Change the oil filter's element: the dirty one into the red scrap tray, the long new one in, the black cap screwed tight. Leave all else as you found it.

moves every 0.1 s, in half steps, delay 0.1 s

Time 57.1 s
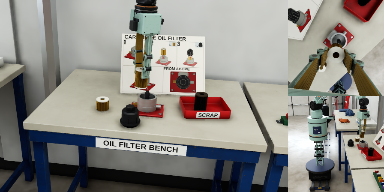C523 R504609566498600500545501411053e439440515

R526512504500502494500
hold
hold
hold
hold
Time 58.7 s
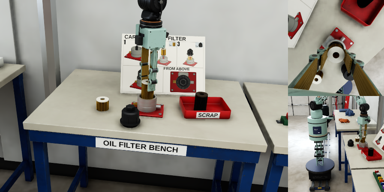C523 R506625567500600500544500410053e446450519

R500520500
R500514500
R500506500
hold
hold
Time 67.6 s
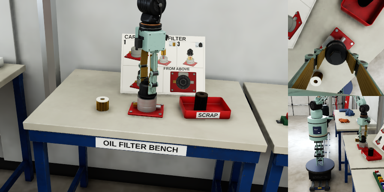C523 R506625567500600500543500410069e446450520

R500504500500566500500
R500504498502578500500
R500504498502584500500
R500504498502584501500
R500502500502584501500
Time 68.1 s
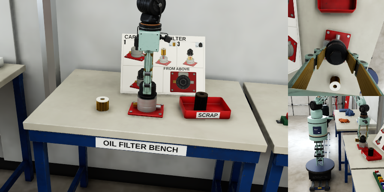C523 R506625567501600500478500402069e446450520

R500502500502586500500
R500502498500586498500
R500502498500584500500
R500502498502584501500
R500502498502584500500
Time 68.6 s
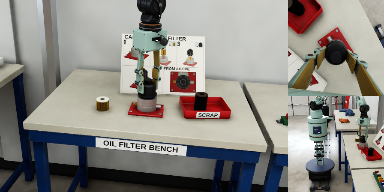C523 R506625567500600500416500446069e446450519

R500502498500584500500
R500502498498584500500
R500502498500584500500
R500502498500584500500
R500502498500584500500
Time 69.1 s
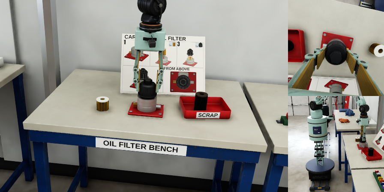C523 R506625567500600500404500528069e446450519

R500502498500584500500
R500502498500584500500
R500502498500586500500
R500502498500586502500
R500502498500584502500
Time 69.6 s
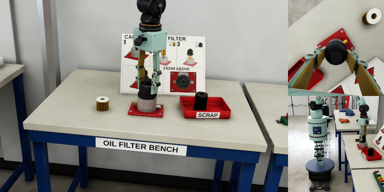C523 R506626567501600500445500583069e446450519

R500502498500584502500
R500502498500584502500
R500502498500584502500
R500502498500584500500
R500502498500584500500
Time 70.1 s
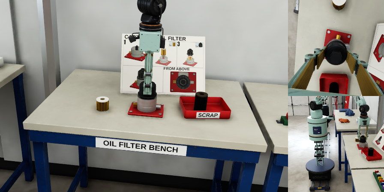C523 R506626567500600500519500598069e446450520

R500502498500584500500
R500502498502586501500
R500502498502586500500
R500502498500584500500
R500502500500584500500
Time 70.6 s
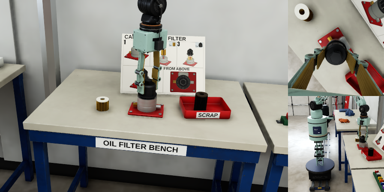C523 R506626567500600500582500557069e446451520

R500502498500584500500
R500502498502584500500
R500502498500584500500
R500502500500584500500
R500502500500584500500
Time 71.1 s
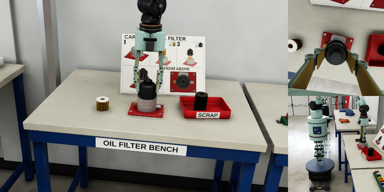C523 R506626567500600500599500483069e446450520

R500502500500584500500
R500502500500564500500
R500502500500530500500
hold
hold
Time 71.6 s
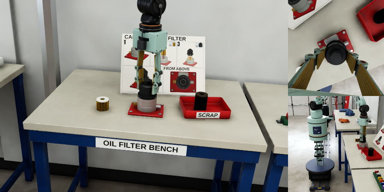C523 R506626567500600500577500436069e446450520

R500504500500500500514
hold
hold
R500502500
hold
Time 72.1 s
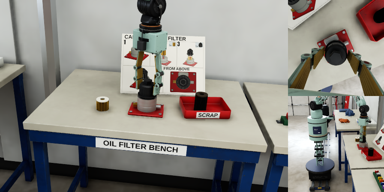C523 R506627567500600500577500436083e446451520

hold
R500500500500492500500
R500498500500462500500
R500498500500432500500
R500498500500418500500
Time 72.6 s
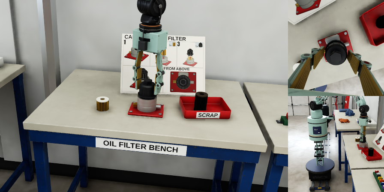C523 R506626567500600500591500458083e446450520

R500500500500416500500
R500500500500416500500
R502500500500416500500
R502500500500416500500
R500500500500416500500
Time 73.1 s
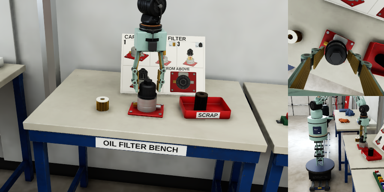C523 R506626567500600501594500533083e446451519

R500500500500416500500
R500500500500416500500
R500500498500416500500
R500500498500416498500
R500500500500418498500
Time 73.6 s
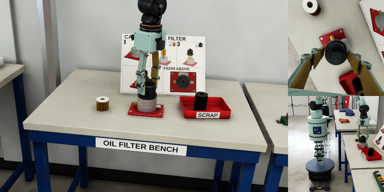C523 R506626566500600500544500590083e446450519

R500500502500418500500
R500500500498416500500
R500500500500416500500
R498500500500416500500
R500500500500416500500
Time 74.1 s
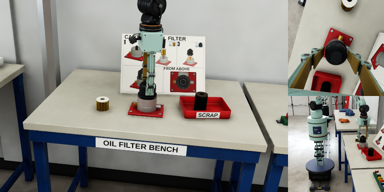C523 R506626566500600500469500595083e446451520

R500500500500416500500
R500500500500418500500
R500500500500418500500
R500500500500416500500
R500500500500416500500
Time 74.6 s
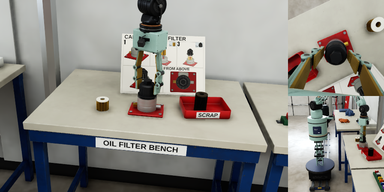C523 R506626567500600500411500546083e446451519

R500500500500416500500
R500500500500416500500
R500500500500416500500
R500500500500416500500
R500500500500418500500
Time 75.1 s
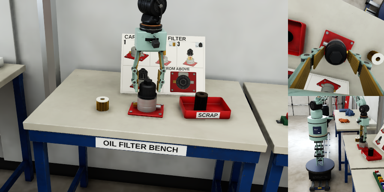C523 R506626567500600500407500463083e446451520

R500500500500436500500
R500500500500468500500
hold
hold
R500500500500500500475
hold
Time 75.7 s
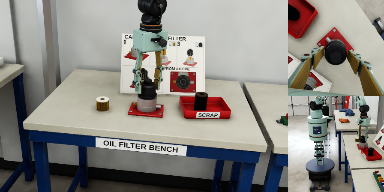C523 R506626567500600500417500444083e446451520

hold
hold
hold
hold
R500500498500506500500
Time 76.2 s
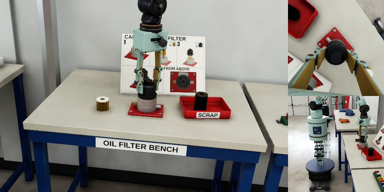C523 R506626567500600500417500444067e446451520

R500502498500536500500
R500502498500566500500
R500502500500582500500
R500502500500586500500
R500502500500584500500
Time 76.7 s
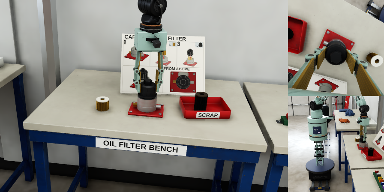C523 R506626567500600500400500496067e446451520

R500502498500584500500
R500502498500584500500
R500502500500584500500
R500502500500584500500
R500502500500584500500
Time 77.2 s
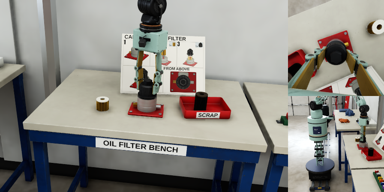C523 R506626567500600500426500567067e446451520

R500502500500584500500
R500502500500584500500
R500502500500584500500
R500502498500584500500
R500502498500582500500
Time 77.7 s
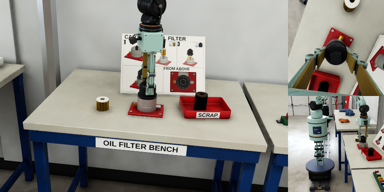C523 R506626567500600500494500600067e446451520

R500502500500584500500
R500502500500584500500
R500502500500584500500
R500502498500584500500
R500502498500584500500
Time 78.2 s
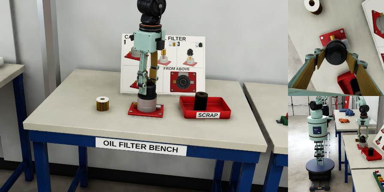C523 R506626567500600500565500576067e446451520

R500502498500584500500
R500502498500582500500
R500502498500584500500
R500502498500584500500
R500502498500584500500
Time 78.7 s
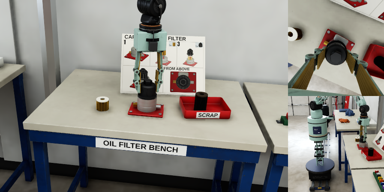C523 R506626567500600500600500508067e446451520

R500502498500584500500
R500502498500584500500
R500502498500584500500
R500502498500568500500
R500502498500536500500
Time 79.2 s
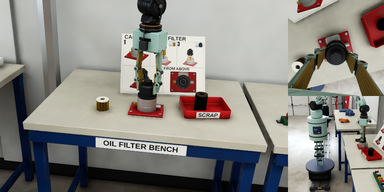C523 R506626567500600500580500439067e446451520

hold
hold
R500502498500498500516
hold
hold
hold
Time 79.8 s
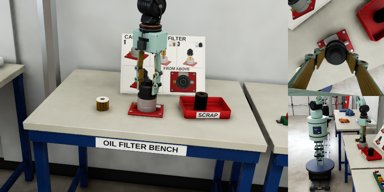C523 R506627566500600500577500436082e446451520

R500498500500496500500
R500498500500468500500
R500500500500436500500
R500500502500420500500
R500500500500416500500
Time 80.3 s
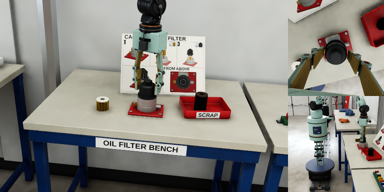C523 R506627566500600500593500462083e446451520

R500500500500416500500
R500500500500416500500
R500500500500416500500
R500500500500416500500
R500500500500416500500
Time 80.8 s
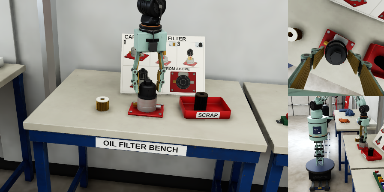C523 R506626566500600500593500538083e446451520

R500500500500418500500
R500500500500418500500
R500500500500416500500
R500500500500416500500
R500500500500416500500
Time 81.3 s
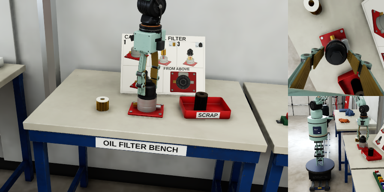C523 R506627567500600500540500592083e446451520

R500500500500416500500
R500500500500416500500
R500500500500418500500
R502500500500418500500
R500500500500416500500
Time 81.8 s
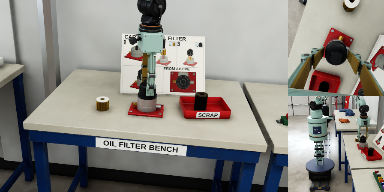C523 R506626567500600501465499594083e447451520

R500500500500416500500
R500500500500416498500
R500500500500416498500
R500500500500418500500
R500500500500418500500
